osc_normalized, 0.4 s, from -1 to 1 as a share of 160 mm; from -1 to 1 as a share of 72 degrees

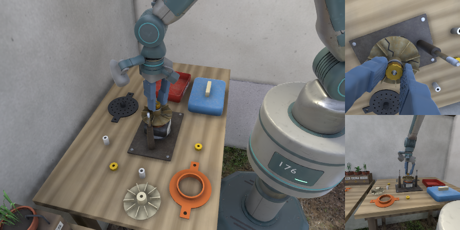R 280 -462 139, 6 -2 -100, 95 -29 6, 26. Base. Camera 711 -124 620, -61 -38 -69, -52 85 0

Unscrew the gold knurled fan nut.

[-0.015, 0.068, 0.001, 0.001, -0.003, 0.688, 0.99, 0.000, 0.000, 0.000]
